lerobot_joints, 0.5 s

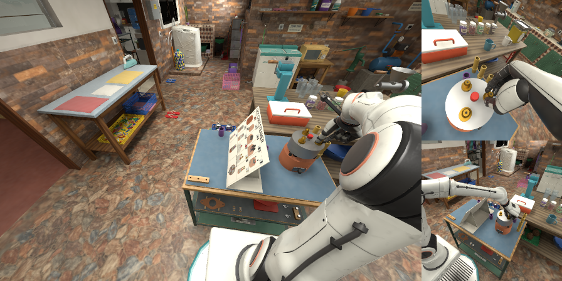R joints 32 7 102 -21 42 27, 592 -323 238, 15 16 -98, 50 -86 -6, 11, tips 22 50 176, 34 81 178, 9 83 176, -14 61 80, -31 59 72. Torso joints 421. Base. Camera 21 166 730, 70 9 -70, 13 -99 0
{"j1.pos": 32.3, "j2.pos": 7.3, "j3.pos": 102.2, "j4.pos": -21.4, "j5.pos": 42.2, "j6.pos": 27.2, "grip.pos": 8, "thumb_x.pos": 22.3, "thumb_y.pos": 50.2, "thumb_z.pos": 175.7, "index_x.pos": 34.0, "index_y.pos": 81.4, "index_z.pos": 178.0, "middle_x.pos": 9.0, "middle_y.pos": 82.9, "middle_z.pos": 175.9, "ring_x.pos": -14.2, "ring_y.pos": 61.3, "ring_z.pos": 79.7, "little_x.pos": -31.0, "little_y.pos": 59.4, "little_z.pos": 72.5, "t1.pos": 420.6, "forward.pos": 0.0, "left.pos": 0.0, "turn_left.pos": 0.0}

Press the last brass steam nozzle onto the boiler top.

{"j1.pos": 32.2, "j2.pos": 7.5, "j3.pos": 102.6, "j4.pos": -21.4, "j5.pos": 42.0, "j6.pos": 27.5, "grip.pos": 0, "thumb_x.pos": 25.1, "thumb_y.pos": 68.8, "thumb_z.pos": 169.8, "index_x.pos": 31.1, "index_y.pos": 67.6, "index_z.pos": 173.3, "middle_x.pos": 8.4, "middle_y.pos": 76.4, "middle_z.pos": 173.7, "ring_x.pos": -14.4, "ring_y.pos": 61.7, "ring_z.pos": 79.3, "little_x.pos": -30.4, "little_y.pos": 59.2, "little_z.pos": 73.0, "t1.pos": 419.9, "forward.pos": 0.0, "left.pos": 0.2, "turn_left.pos": 0.0}
